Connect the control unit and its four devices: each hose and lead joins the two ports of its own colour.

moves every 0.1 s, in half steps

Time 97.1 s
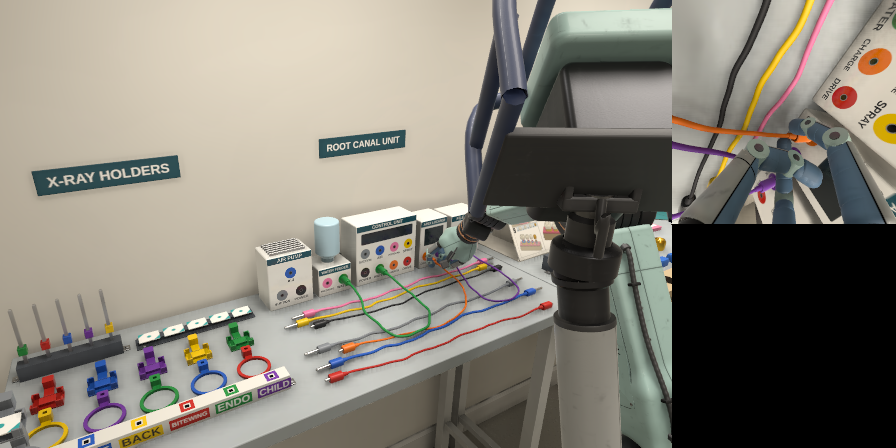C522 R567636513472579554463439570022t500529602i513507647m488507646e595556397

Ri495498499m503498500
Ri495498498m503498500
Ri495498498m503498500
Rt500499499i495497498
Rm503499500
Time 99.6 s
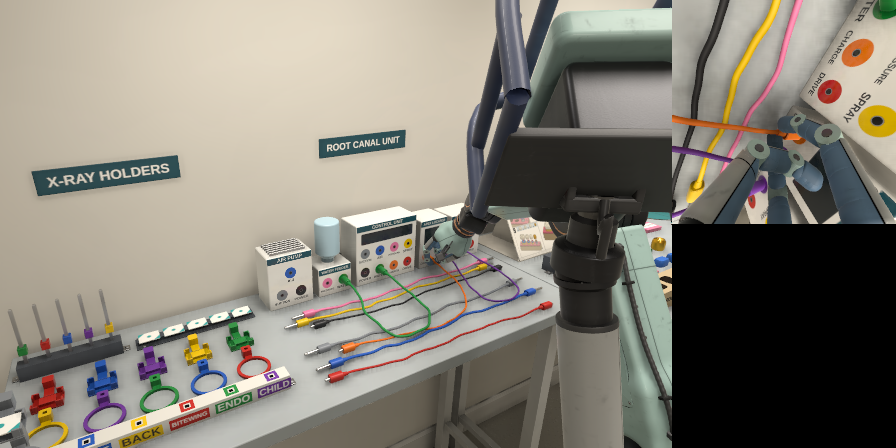C522 R564634517469579553465439571019t500528600i511494644m493492642e594558401

R486500528497500507500t500499499
R485500526510500488500m502508502
R484502522510500488500t500501501i497508502
R486504522505502495500t500501500
hold
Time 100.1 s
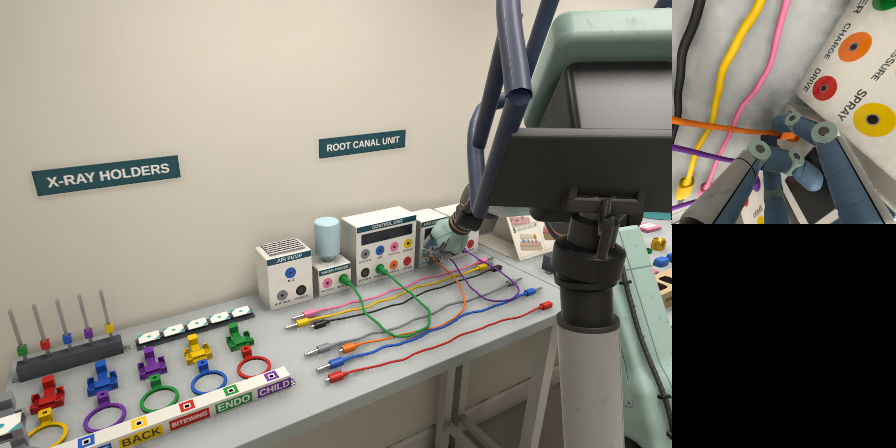C522 R563633519471579554463439570026t500528600i511487640m492485639e593559403

hold
R491506516502500500500
hold
hold
R492508512510502488500
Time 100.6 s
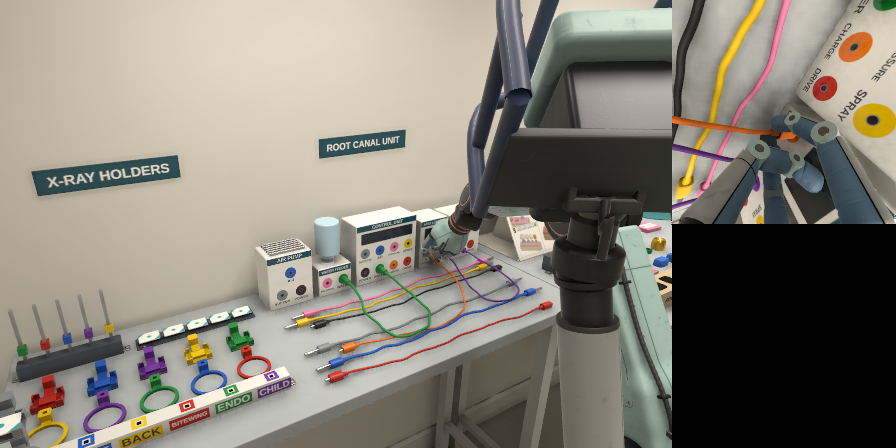C522 R563633519472579554462439570026t500528599i511487640m492485639e593559403

R494508510516502478500
R492506512505500495500
R493504516492500518500
R492504520486500530500
R491504523488500527500
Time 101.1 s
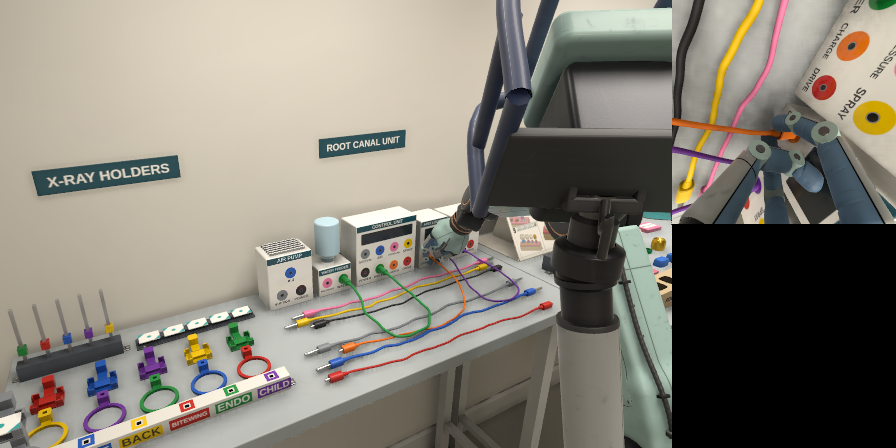C522 R563633519469579553465439571025t500528599i511487641m492485639e594559403

R488504521497500507500
R488504519510500488500
R486504520511500487500
hold
hold
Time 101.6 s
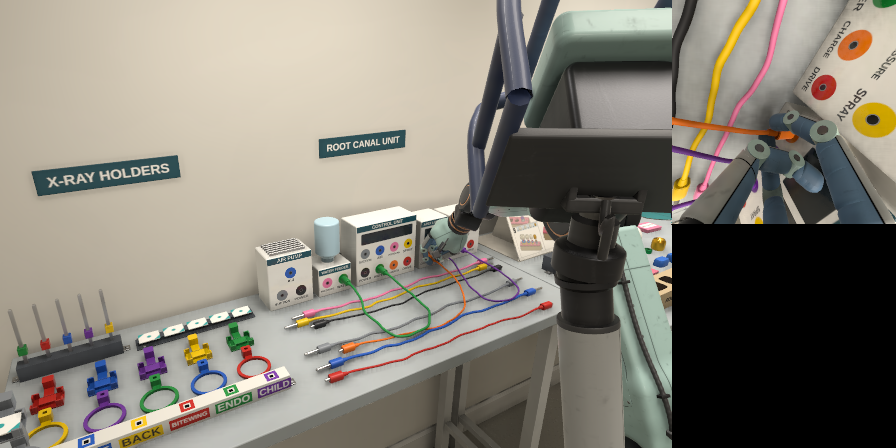C522 R563633520470579554463439570028t500528599i512484639m492483638e593560404

R490504519502502500500
hold
hold
R497506505
R503506493
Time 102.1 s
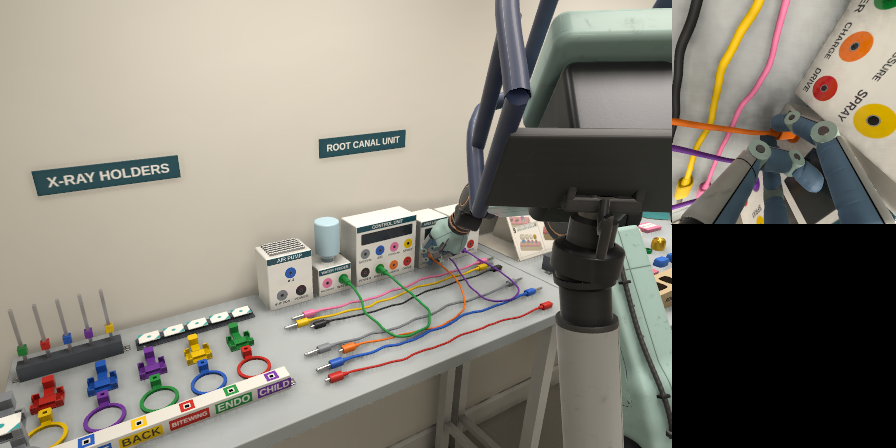C522 R563633519471579554463439570024t500528599i511488641m492486640e593559403

R503504495
Rt500499500i496509502m504510502
Ri496504500m504503500
Rt500499499i495503499m505502499
Ri503502500m495503502
R497502505i502502500m498503500
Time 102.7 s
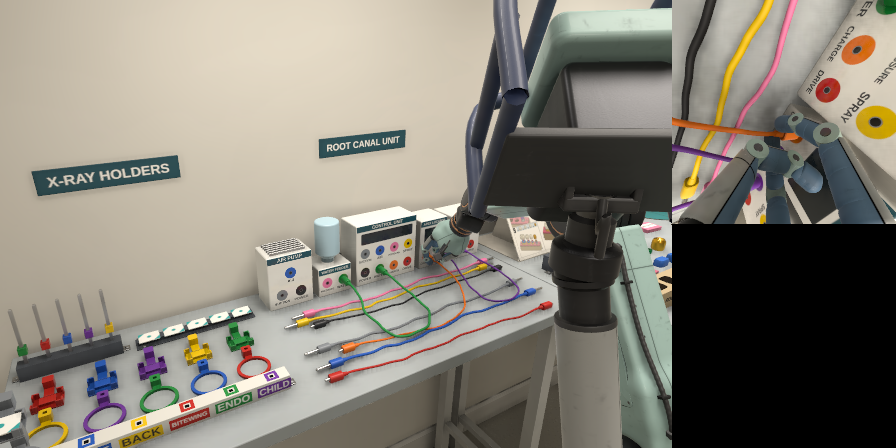C522 R564633518471579554463439570021t500527598i511491642m492489641e594558401

Rt500500501i502504500
Rt500501502i501505501m499505501
Rt500500501i500506501m499506501
Rt500499499i500506501m499506502
Rt500499499i500506500m497507503
hold
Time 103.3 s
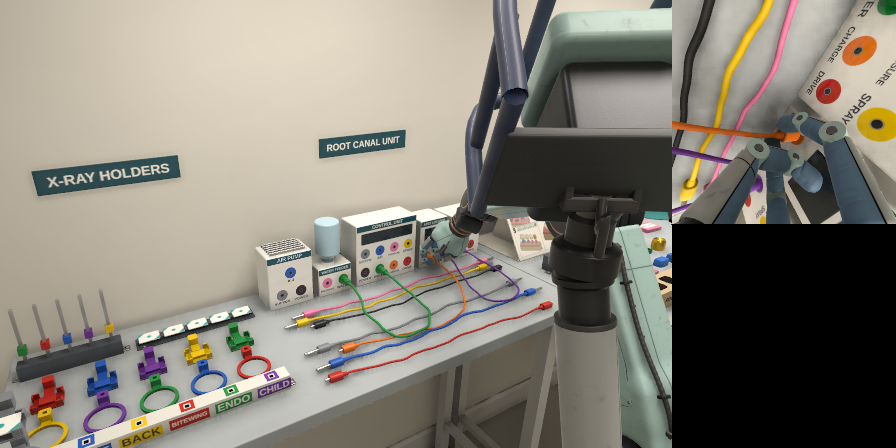C522 R563634518471579554463439570021t500527599i514494641m490491640e594558401

hold
hold
Rt500500499i507500502m494504503
Rt500501500i509499502m494504503
Ri509499502m494503503
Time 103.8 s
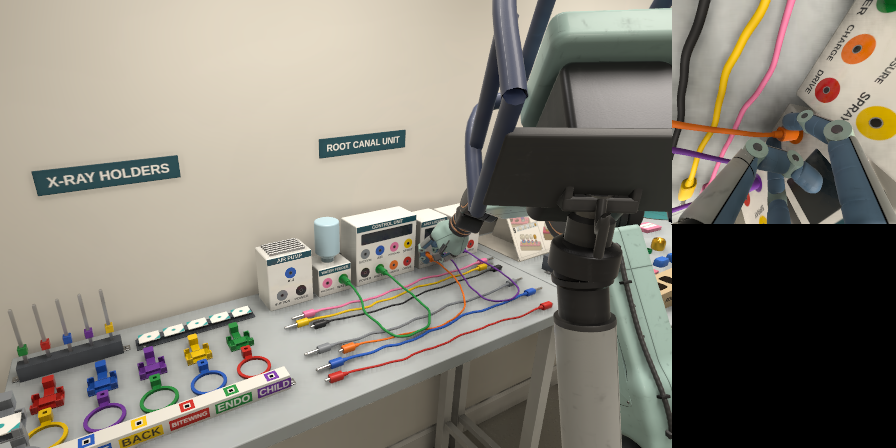C522 R563634518471579554463438570027t500527598i520496643m483495643e594558402

R500498498t500501502i504507503m496507503
R501486487500498500500t500500501i501506502m497507502
R498474472500492500500t500499499i499505502m498507501
R488468454500482500500t500499499i498505501m500506501
R476470440500470500500i497504501m501505501
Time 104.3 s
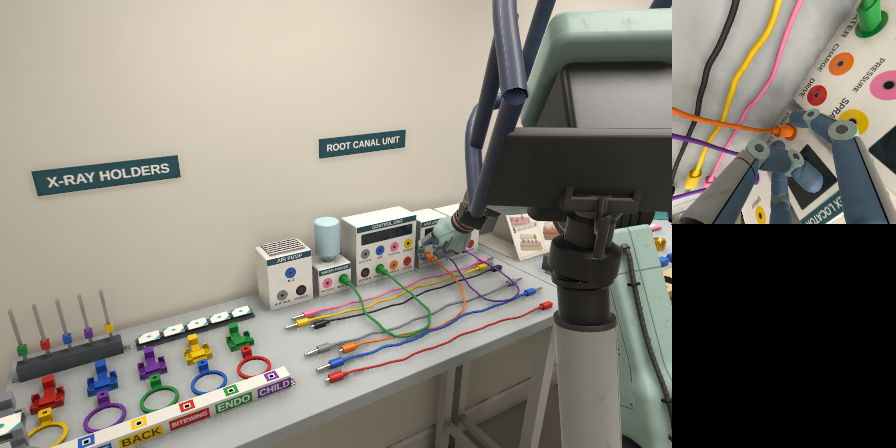C522 R562629512467579553458438567031t500527598i523503646m479504646e594555396

R463474426500460500500t500500499i497504501m502505501
R455480418498456500500i497504501m502504500
R448484413498454500500i497504500
R446488414498454500500t500500501i498503500
R442492415498454500500
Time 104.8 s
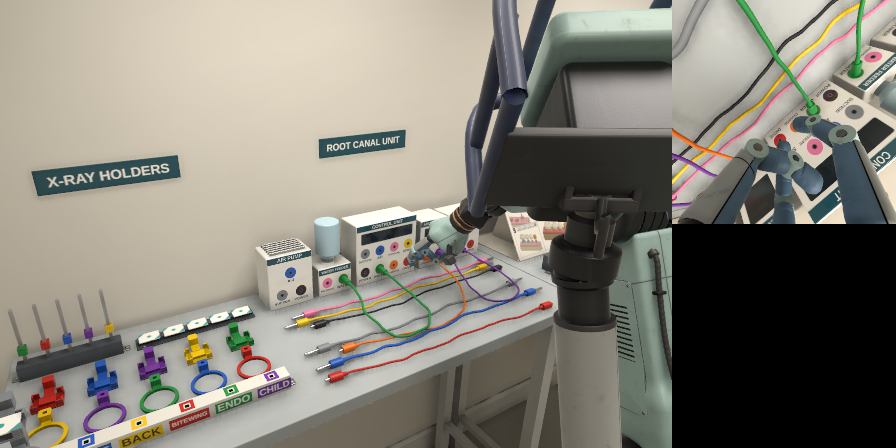C522 R550624493451579538438438548029t500527597i519509647m482510646e596551385

R442496417498454500500t500501502
R440498417498454500500t500501502
R441498419498454498500t500501502
R438500417498454498500t500501502
R439502419498456500500t500501502
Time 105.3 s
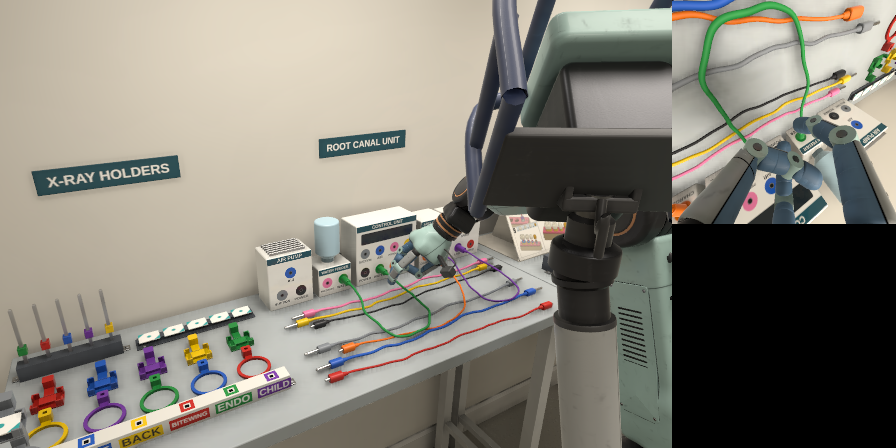C522 R532623467440579512422439515030t500528601i518510647m482510646e596549380

R437504418498456500500
R437504420500454500500t500500501
R437508422500454500500t500499500
R437510422498454500500
R443514431498458500500
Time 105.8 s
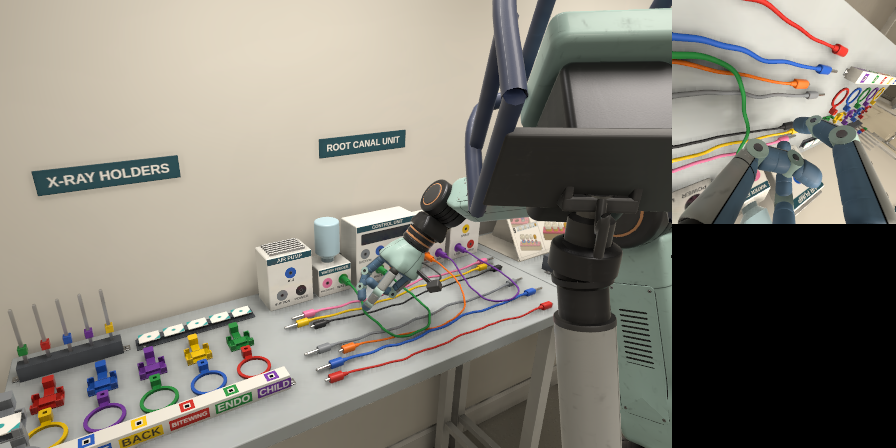C522 R516624447441580489422440485030t500528602i518510647m482510646e595550381

R448516440500462500500
R461518453500472500500t500501500
R474520467498482500500
R486516483
R492512492
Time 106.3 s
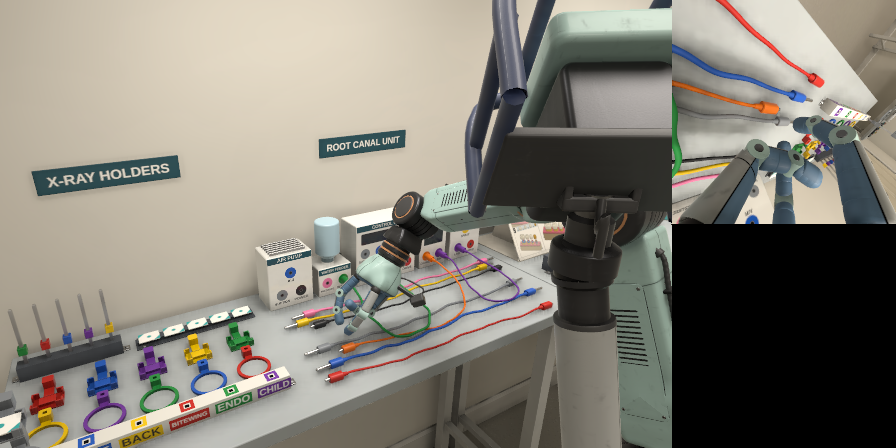C522 R505629433446580473428440465031t500529602i518510647m482510646e591552385

R497508497500500500500
R500504500
R500502500
hold
hold
hold
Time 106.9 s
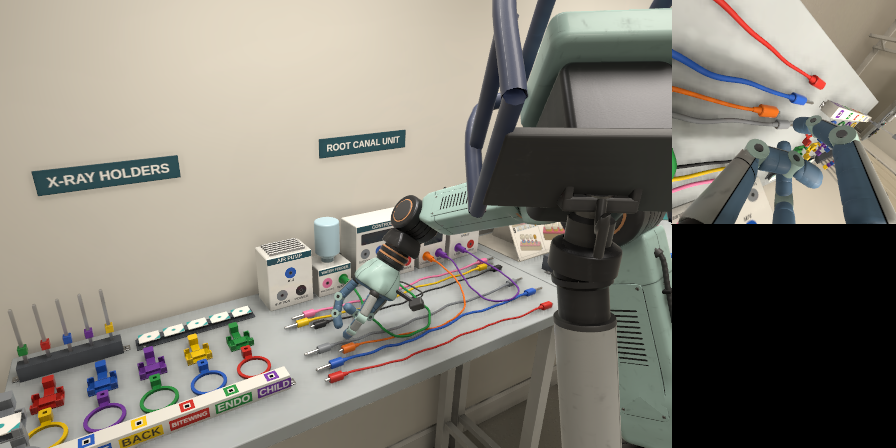C522 R504630433446580473428440465031t500529602i518510647m482510646e591552385

R509508502500498500500
R517516504500494500500
R518528506500494500500
R512536506500494500500
R506534501
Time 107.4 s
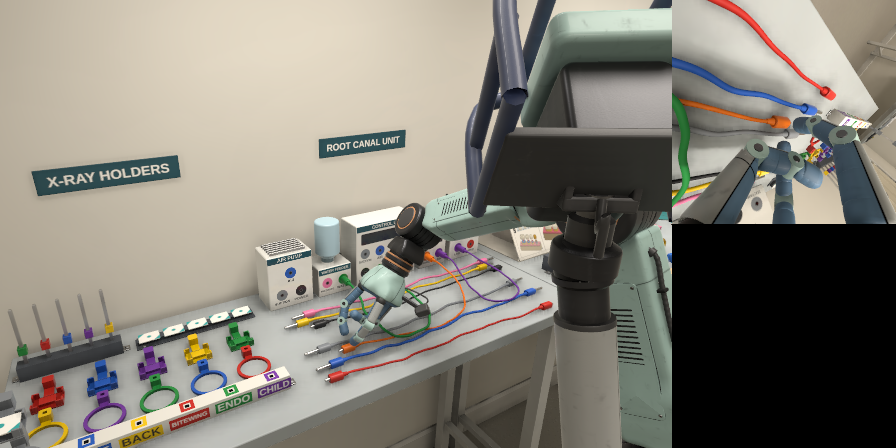C522 R508636433447580471430439462031t500529602i518510647m482510646e590553387

R502526500
R500520500
R500514502
hold
R500502500
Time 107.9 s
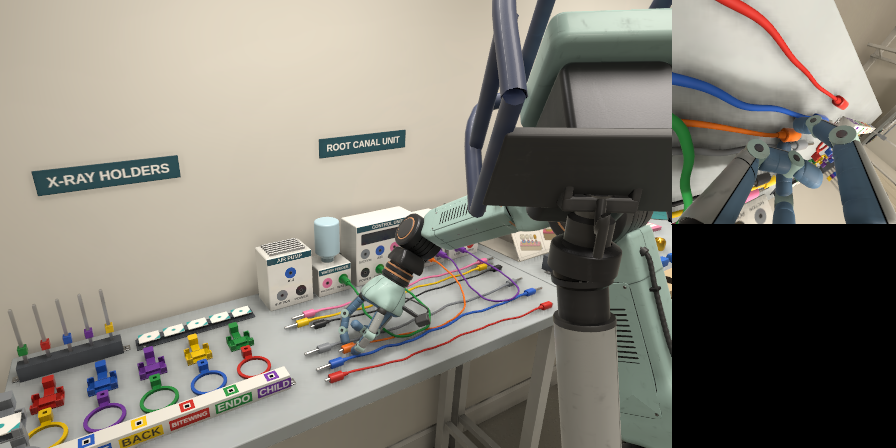C522 R508641434447580471430440462031t500529602i518510647m482510646e589553388

hold
hold
hold
Ri492495500m509495500
Ri484491493m516491494
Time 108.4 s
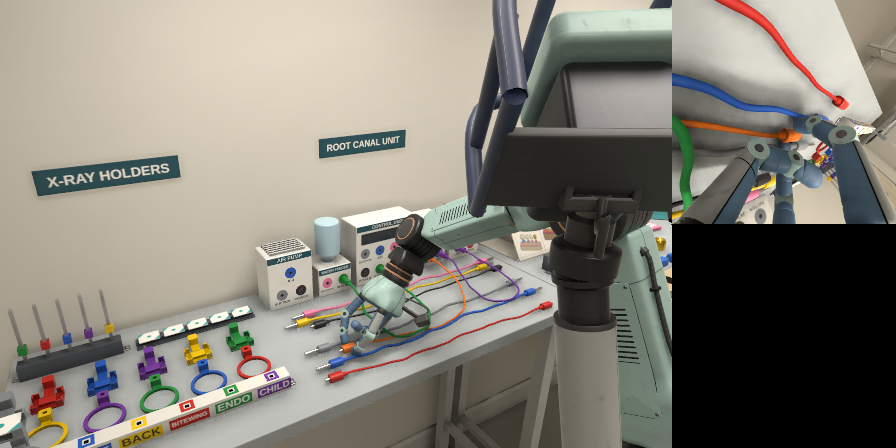C522 R508641433447580471430440462029t500529602i517510647m483510647e589553388

Ri483490492m517490493
Ri481490488m519489488
Ri479492487m520491487
Ri479495488m520493488
hold
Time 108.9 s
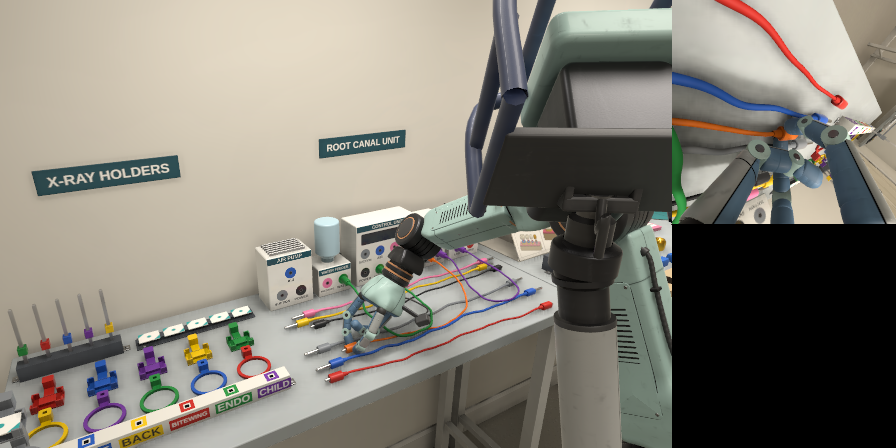C522 R508640433447580471430439462020t500529602i512502644m488502645e589553388

Rm520495489
Rt500499499
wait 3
R502492500
R505478497
R511460493
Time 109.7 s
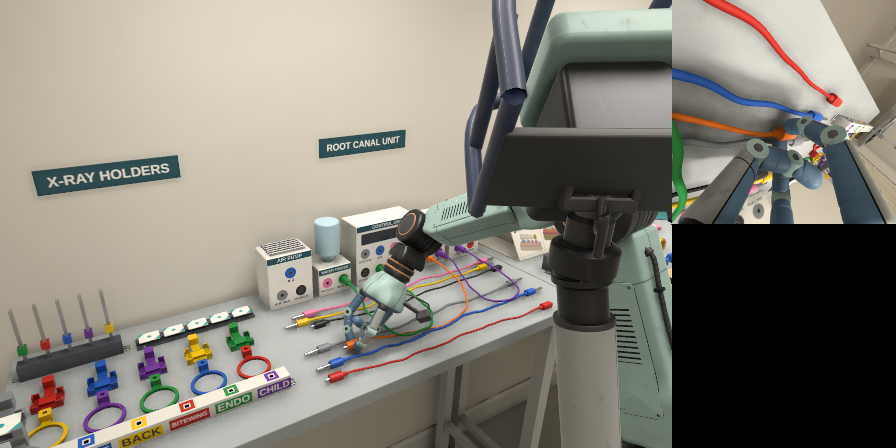C522 R508638433447580471430440462019t500528601i512501644m487501645e589553387

R518444490500504500500
R530428487500514500500
R544420486500526498500
R557416487500536498500
R564420492500544500500
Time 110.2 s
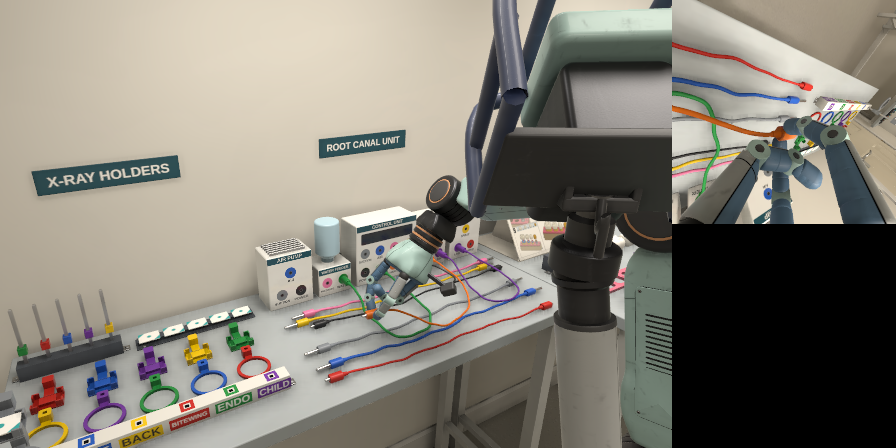C522 R520617430442580483423440478019t500528601i512501644m487501645e601547372

R566426500500550500500
R566436510500552498500
R563448523500554498500
R559460534502556498500
R551474546500558498500
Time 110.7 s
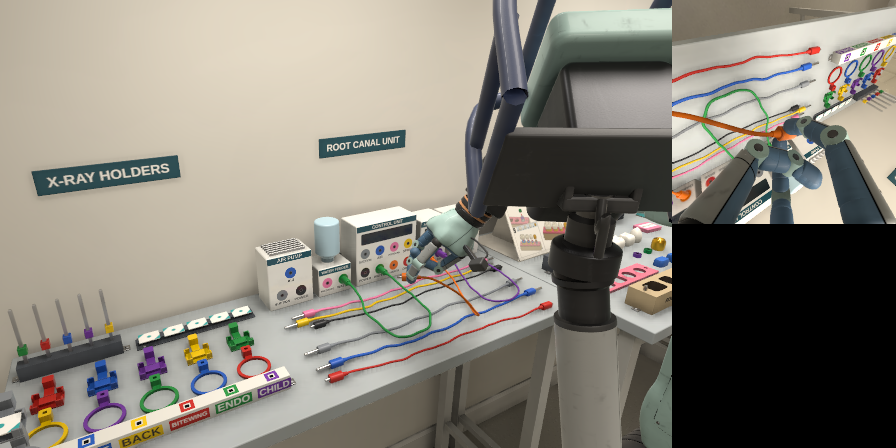C522 R537602436442580514422440519019t500528601i512501644m487501645e610546350

R546486557500558498500
R538498569500556498500
R532506577502554498500
R524518587502550498500
R515526593502548500500
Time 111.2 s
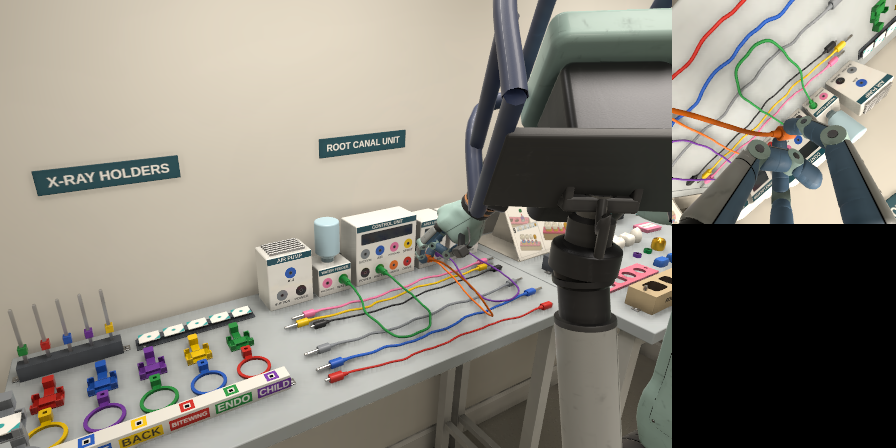C522 R547603458457581540441441555019t500528601i512501644m487501645e608546351

R507536597502544500500
R502542600502540500500
R496550601500534500500
R489554599500528498500
R488554591502516498500
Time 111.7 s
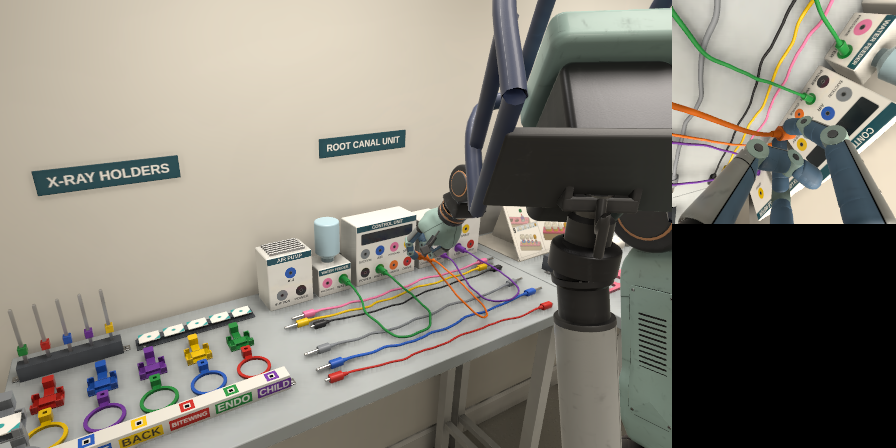C522 R547616485472581551461442571019t500528601i512501644m487501645e599547372

R486552577502506500500
R486544558
R487536542
R491526525
R495514513
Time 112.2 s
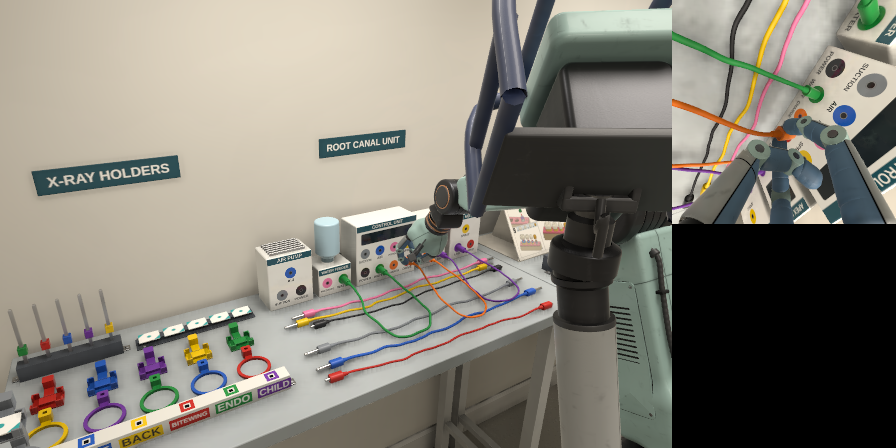C522 R545625497473581552462442572019t500528601i512501644m487501645e593552386

R497506505
R498504502
hold
hold
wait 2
R493514504504498501500
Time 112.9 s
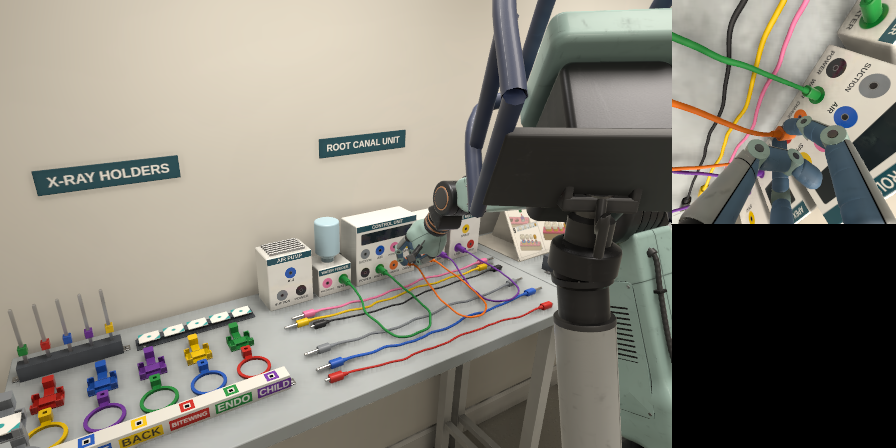C522 R545626498472581552462441571019t500528601i512501644m487501645e593552387

R486528509507498505500
R483532514508496506500
R485526514509496504500
R490518510507498503500
R494510508
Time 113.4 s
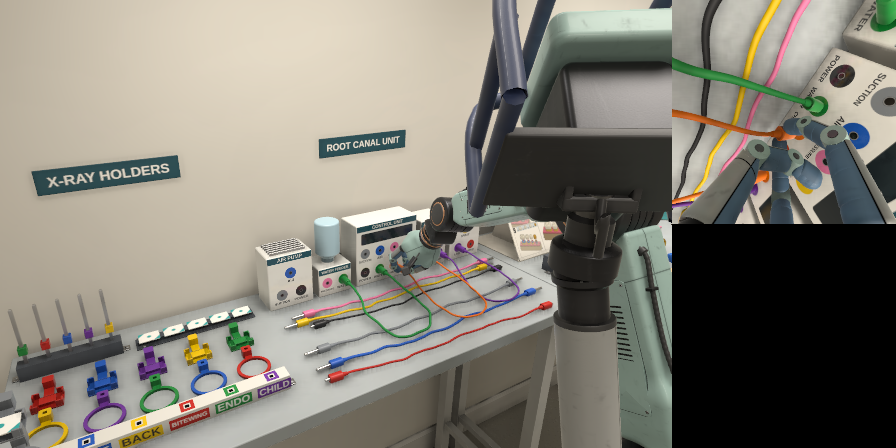C522 R541632501469576556462435566019t500528601i512501644m487501645e592553390

R497504505
hold
hold
R500500500
hold
hold
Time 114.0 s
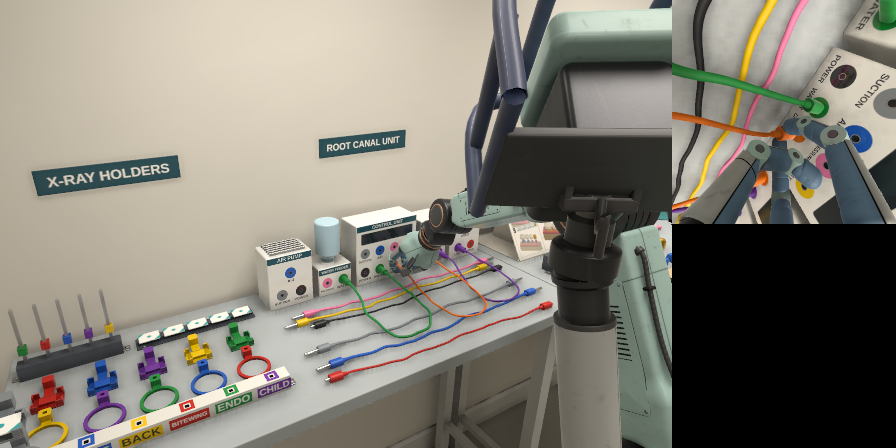C522 R541633502468576557462435566019t500528601i512501644m487501645e591554391

R499500504
R497502507
R498502509
R497500507
R495500507
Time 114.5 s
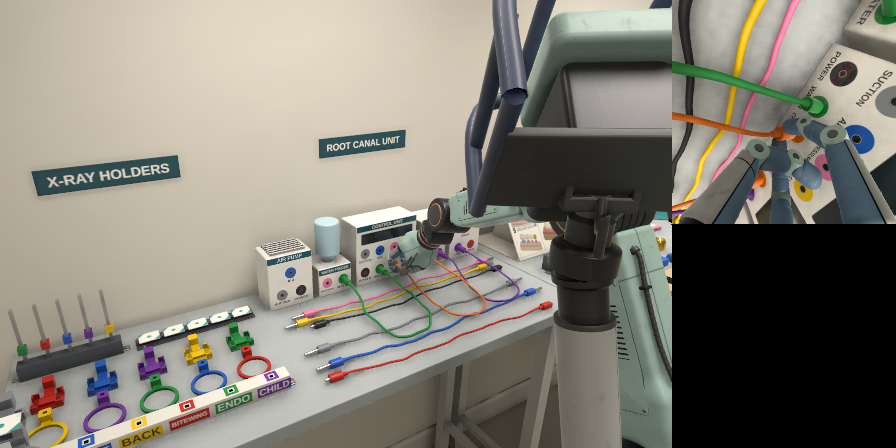C522 R540633503468576557462435566019t500528601i512501644m487501645e591554392

R495500507
R494500510
R494500510
R494500510
hold
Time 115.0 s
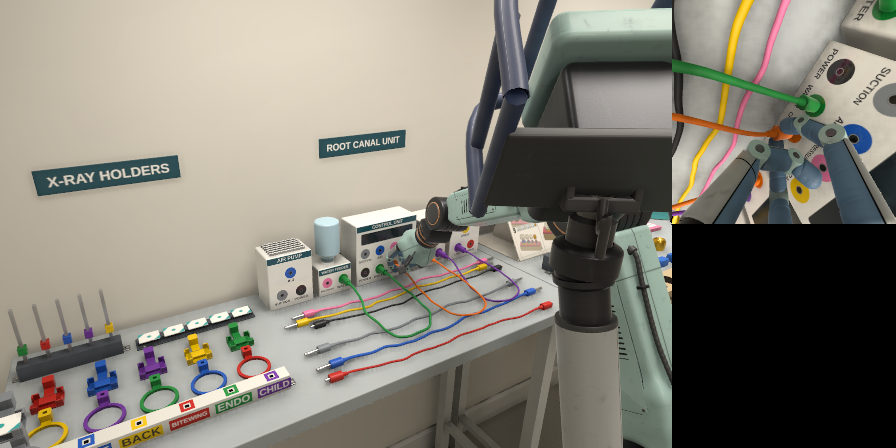C522 R539633505468576557462435566020t500528601i512497642m487496643e590555393

R495502507
hold
hold
R492504512507500486500
R489504517516500472500
R488502519519500467500
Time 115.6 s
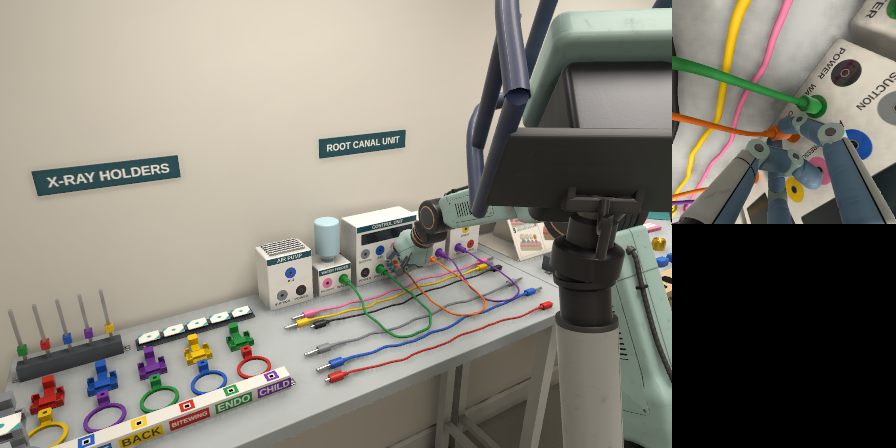C522 R539633505476576560456436563021t500528601i512495641m487494642e589555394

R488502519518502471500
R490502519505502495500
R492502520490500521500
R492504520483498533500
R492504520483498535500
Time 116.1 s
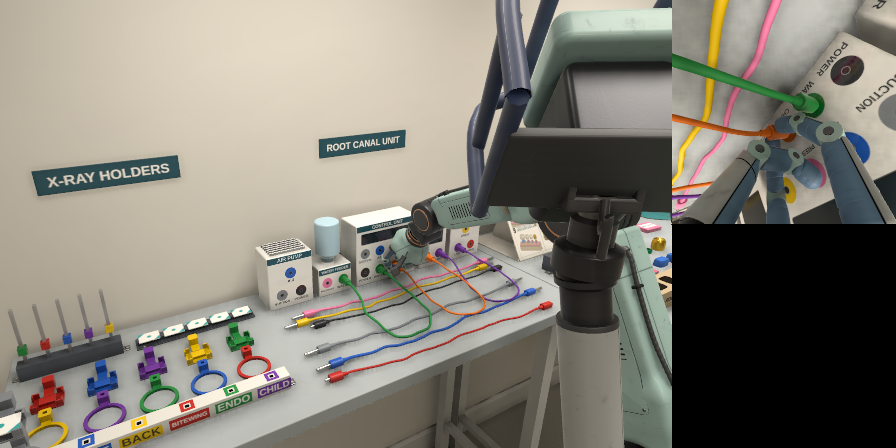C522 R538633507475576560457436564022t500528601i512491640m487492641e588556396

R492504518481498535500
R492504518484498530500
R491506516497500507500
R490506512511500483500
R493506504513500483500
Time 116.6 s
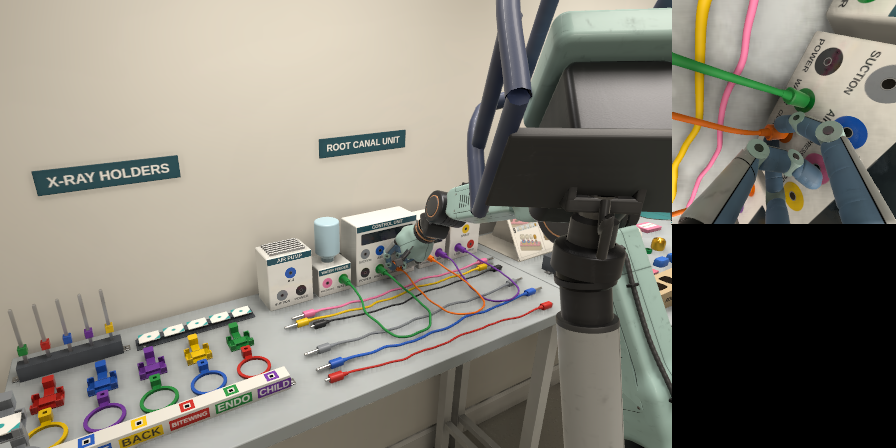C522 R538632508466577554464436568024t500528601i512490640m487490640e589557398

R500506498
R502506498
hold
hold
R497504505
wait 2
Ri509505499m491506499
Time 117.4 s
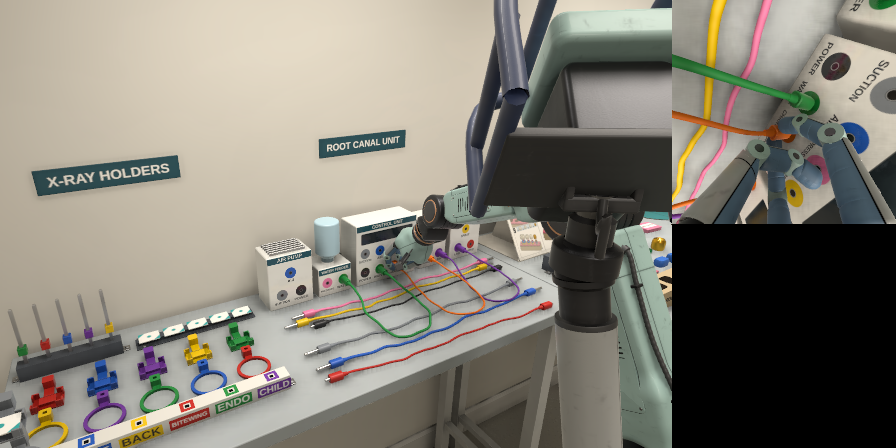C522 R538633507468576556463435566021t500528601i512495642m487494642e589556396

Rt500501501
Ri509506499m491506499
Ri511509502m489509502
Ri504507504m493512505
Rm495516506
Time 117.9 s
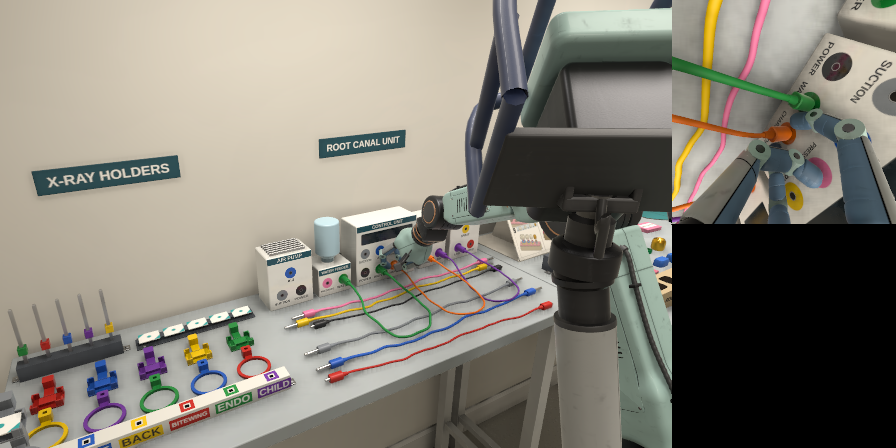C522 R538633507468576556463435566035t500529602i523503642m476501642e589556396

Ri497504504m501516505
Rt500499499i495504504m505517505
Ri494505503m507517504
Ri495506503m507517504
Rt500500501i498507501m505517503
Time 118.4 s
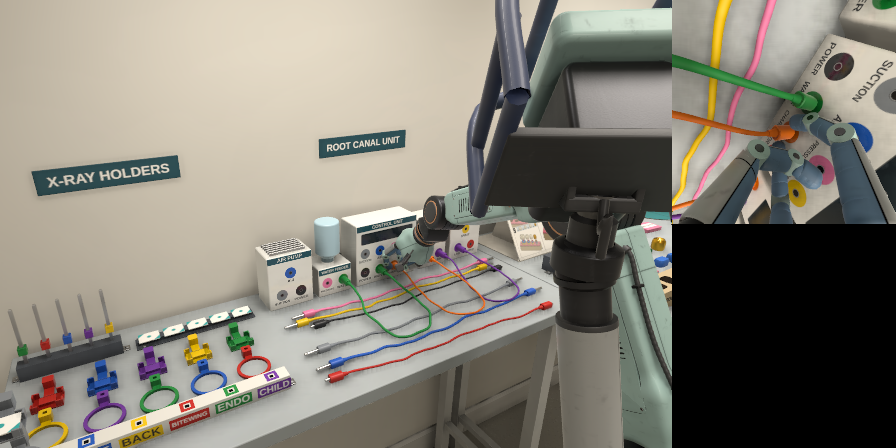C522 R539633507468576556463435567030t500528601i519505646m479504645e589556395

Ri501507499m503518502
R494498508
R502486498500502500500
R513472487500506500500
R533466474500520500500i504496500m494496499
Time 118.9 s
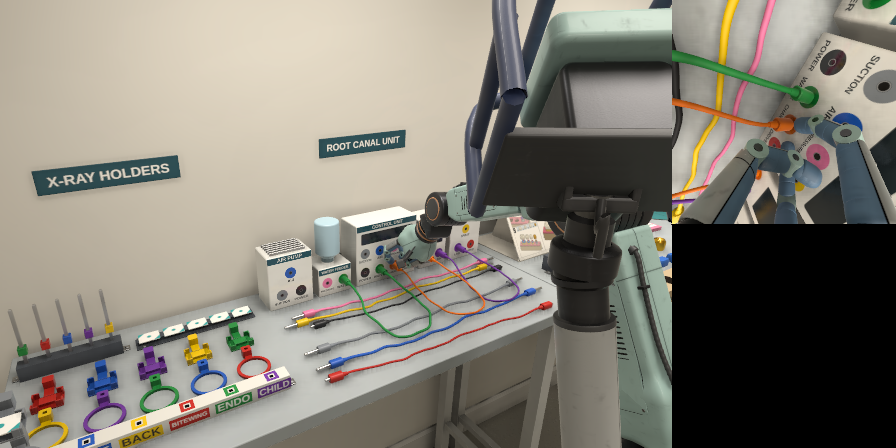C522 R541629505471576558466435568033t500528602i519511645m484517647e591555393

R554468465500536500500i503494499m488487496
R570472456500546500500i500498500m494488498
R581478451500552498500i498502501m502501501
R586484452498556498500i497504502m506506503
R586488456498558498500m505505502
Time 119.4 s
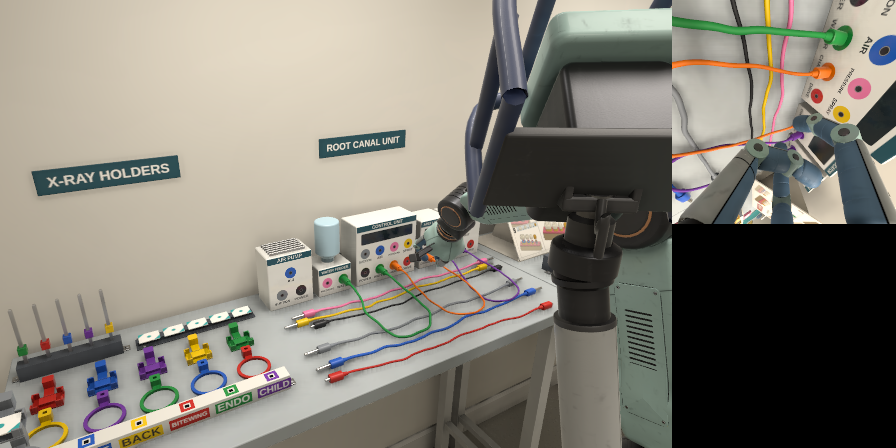C522 R559624493495577564495436577033t500528602i520509646m478507646e597549378

R587492458498558498500m503503501
R585494458498556498500
R585498460498556498500m501501500
R587500460498556500500
R590502461498556500500
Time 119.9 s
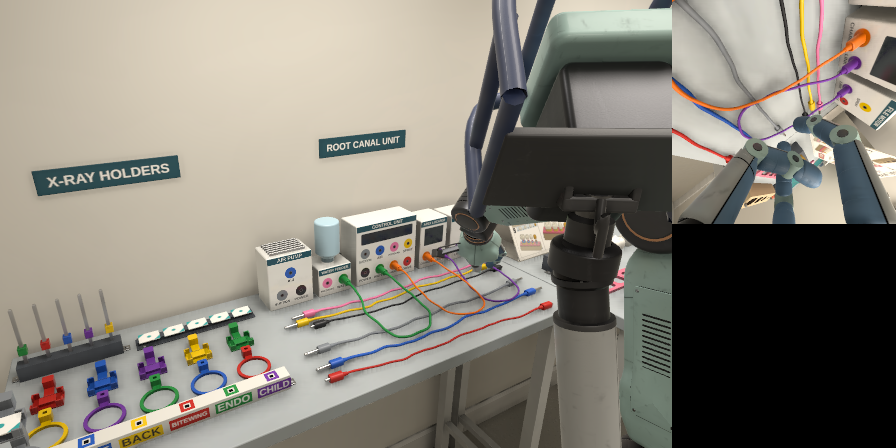C522 R586622481529578555539438568031t500528602i519510646m481511647e600547370

R586506462498556498500
R584510465498556498500i499501500
R584512465498556500500
R579514468498552500500
R568516473498546500500
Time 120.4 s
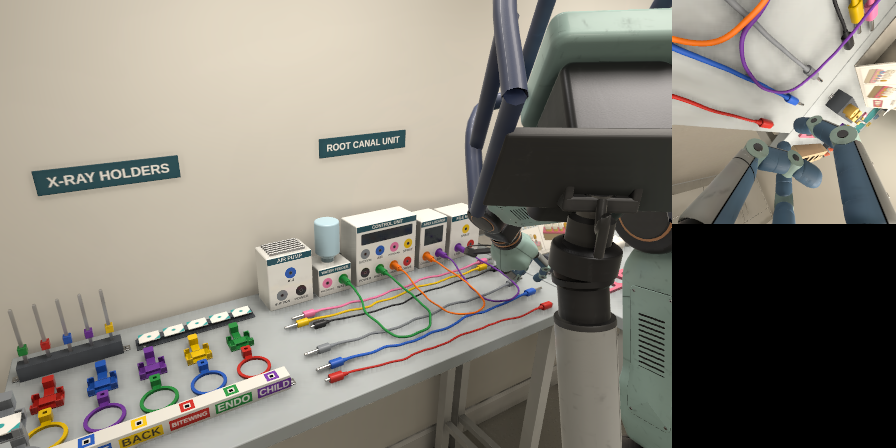C522 R608625471551579534567439543031t500528602i518511646m481511647e599547370

R551520480498536500500
R536522486498524500500
R521518491
R511514495500504500500
R504508499
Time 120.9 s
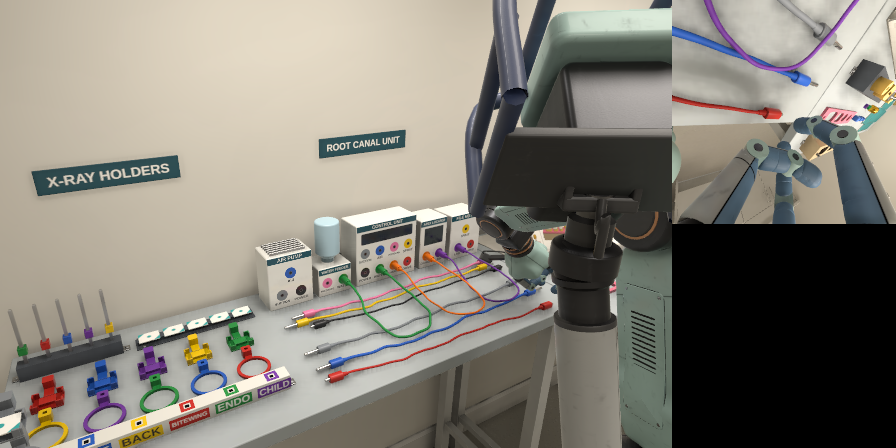C522 R615630468555580525573440532031t500528602i518511646m481511647e598547372

R500504500
R500502500
hold
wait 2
R500516498500494498500
R497534497498490498500
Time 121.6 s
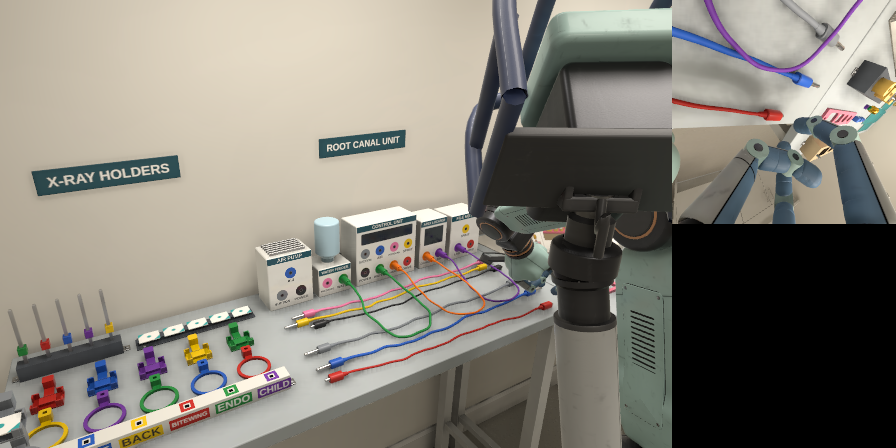C522 R615632467555580526572440533031t500528602i518511646m481511647e598548373

R497540497
R500538498500498500500
R500530500
R498518500
R500510500
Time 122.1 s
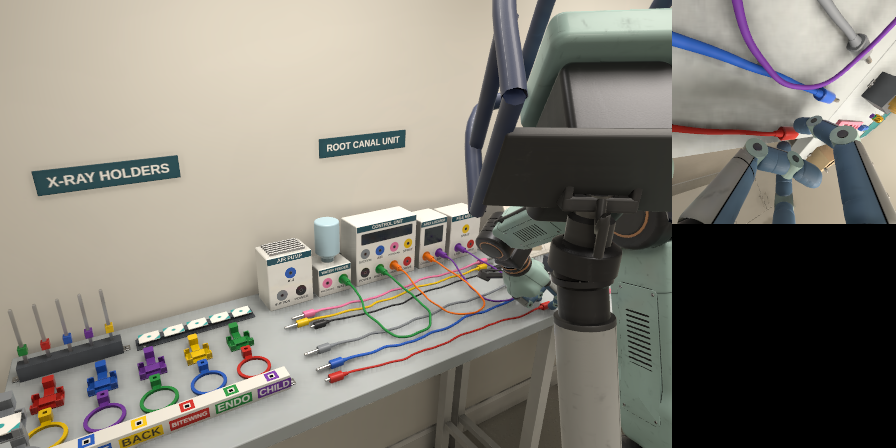C522 R615640467554580527571440536031t500528602i518511646m481511647e598548376

hold
hold
R500500500
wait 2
Ri492495500m509495500
Ri484490494m516491494
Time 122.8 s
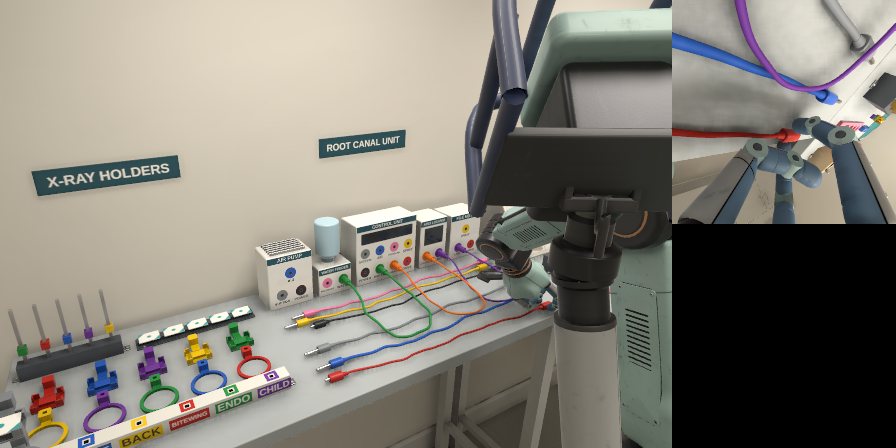C522 R615641467554580527571440536026t500528602i514509647m485509647e597548376

Ri484490493m517490493
Ri482490489m519490488
Ri480491487m521492487
Ri480494488m520494488
Rm520496489
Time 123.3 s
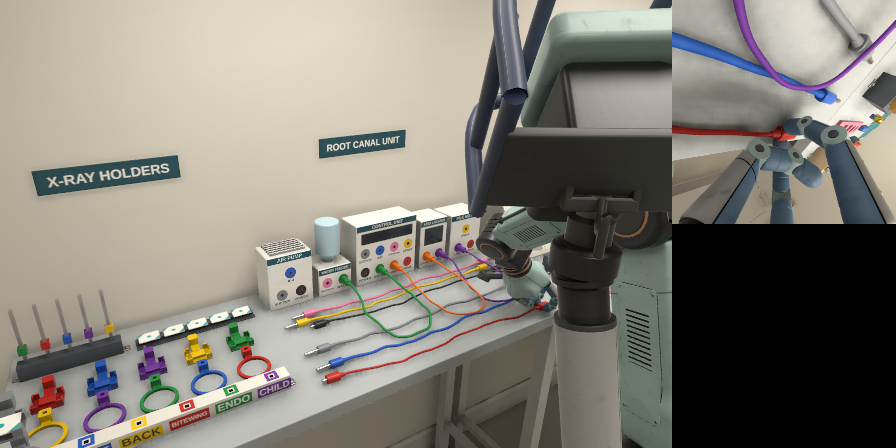C522 R615641467554580527571440536019t500528602i512502644m487502645e597548376

hold
Rt500500499
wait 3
R500492502
R500478502
R503458503
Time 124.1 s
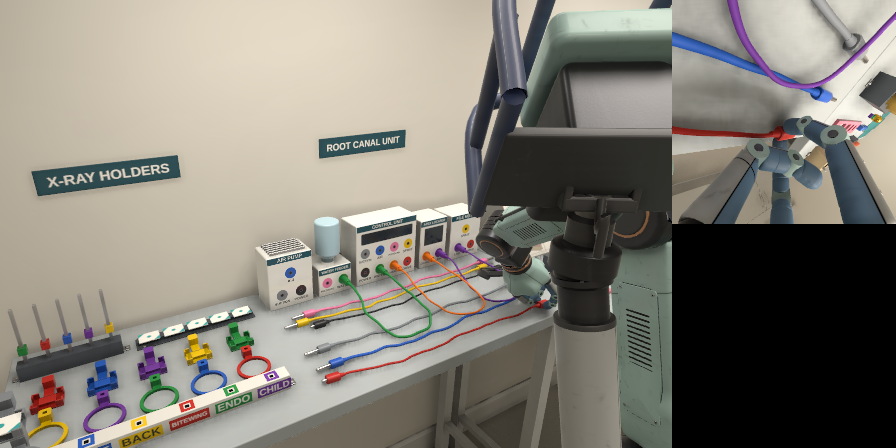C522 R615638467554580527571440536019t500528601i512501644m487501645e598548375

R506442507498498502500
R514424509497490505500
R523410511495478507500
R532402513494468508500
R537402518494460508500
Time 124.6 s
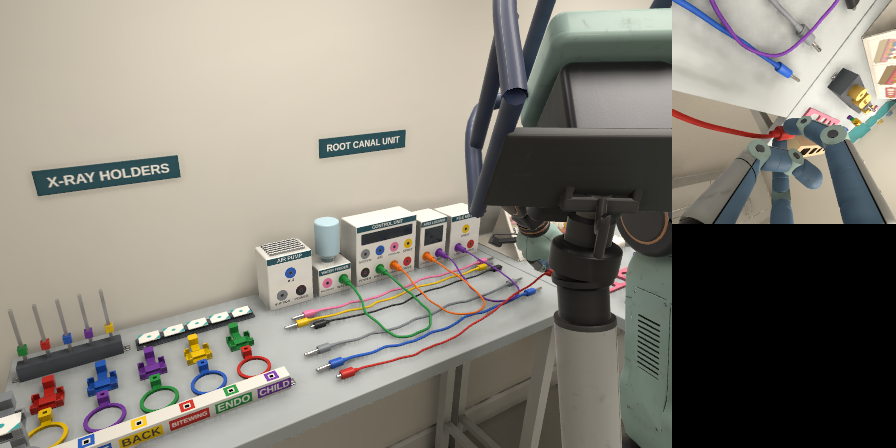C522 R620617470546583532568444548019t500528601i512501644m487501645e598547365

R539406526494452508500
R536416531491448506500
R529432539493444504500
R523448546495440503500
R516462552496438501500
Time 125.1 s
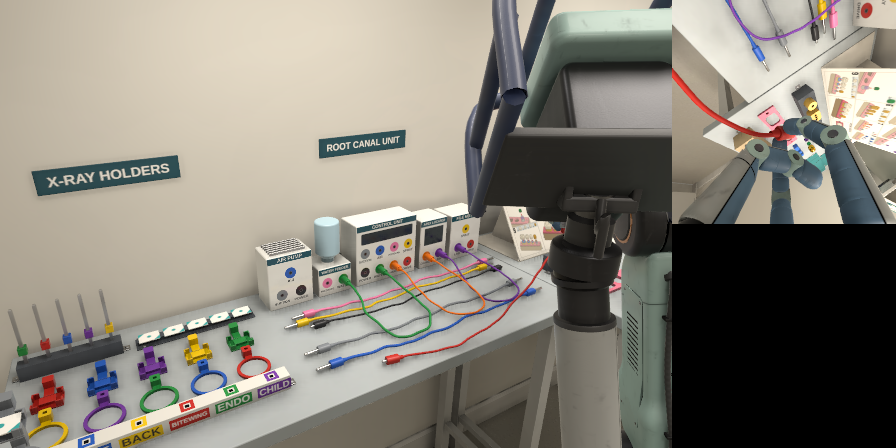C522 R628597479524587543543451576019t500528601i512501644m487501645e595547368

R505476558498438500500
R494494565502440500500
R485510571504440499500
R475526573506442501500
R466538575509446502500
